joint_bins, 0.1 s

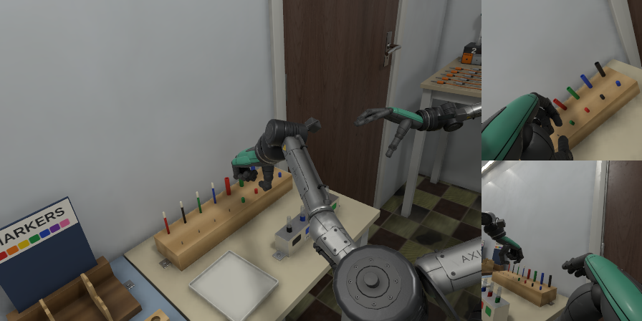R joints 29 69 -51 112 -151 -18 -119, 489 -127 141, 31 79 -53, 69 19 70, 96, tips 15 -12 123, 21 106 124, 4 106 125, -13 107 122, -28 104 102. L joints 55 47 -46 97 43 -67 31, 610 225 127, 9 -1 -100, -99 11 -9, 7, tips 17 -31 106, 18 -63 108, 6 -43 74, -9 -40 66, -22 -39 60. Torso joints 270. Base. Camera 114 709 610, 64 -57 -51, -70 -70 -10

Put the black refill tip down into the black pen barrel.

128 128 128 128 128 128 128 255 128 128 128 128 128 128 128 128 128 128 128 128 128 128 128 132 125 130 113 128 130 124 19 128 128 128 128 128 128 128 128 128 128 128 128 128 128 128 128 128 128 128
